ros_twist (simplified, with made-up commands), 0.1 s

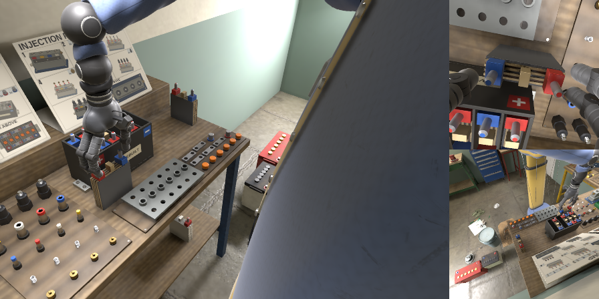R 675 -219 986, -1 0 -100, -1 100 0, 106, tips 0 -65 177, 15 63 178, -15 64 178. Base. Camera 133 282 1565, 29 -74 -61, -90 -43 9

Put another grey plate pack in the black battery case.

twist: {linear: {x: -0.001, y: 0.001, z: -0.003}, angular: {x: 0.00, y: 0.00, z: 0.00}}
gripper: {position: 0.106}
thumb: {thumb_x: 0.000, thumb_y: 0.000, thumb_z: 0.000}
index: {index_x: 0.000, index_y: 0.000, index_z: 0.000}
middle: {middle_x: 0.000, middle_y: 0.000, middle_z: 0.000}
cmd_vel: {linear: {x: 0.000, y: 0.000}, angular: {z: 0.00}}
